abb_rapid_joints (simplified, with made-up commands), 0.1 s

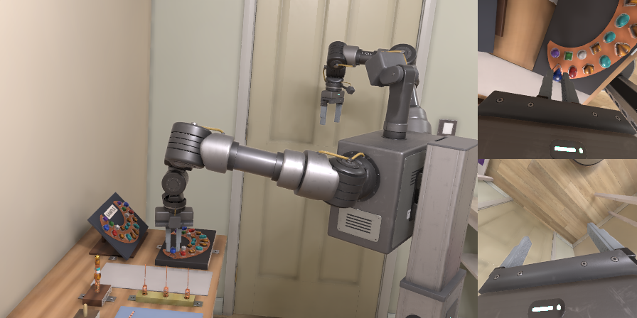R joints -24 147 28 87 -83 50 117, 479 -446 384, 0 0 -100, 0 100 0, 110. L joints 104 39 -120 93 -69 10 -78, 550 342 52, 0 0 -100, -66 -75 0, 17. Torso joints 691. Base. Camera -428 1326 670, 59 -77 -23, -78 -62 7
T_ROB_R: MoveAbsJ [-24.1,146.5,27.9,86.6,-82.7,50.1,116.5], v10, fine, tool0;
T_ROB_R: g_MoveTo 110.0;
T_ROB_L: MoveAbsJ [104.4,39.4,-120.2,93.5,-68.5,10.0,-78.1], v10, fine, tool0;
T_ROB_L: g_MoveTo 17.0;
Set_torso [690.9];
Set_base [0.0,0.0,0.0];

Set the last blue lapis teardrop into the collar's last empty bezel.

T_ROB_R: MoveAbsJ [-24.1,146.6,27.8,86.5,-82.8,50.2,116.4], v10, fine, tool0;
T_ROB_L: MoveAbsJ [104.4,39.2,-121.1,93.5,-67.5,9.9,-77.7], v40, fine, tool0;
T_ROB_L: g_MoveTo 0.4;
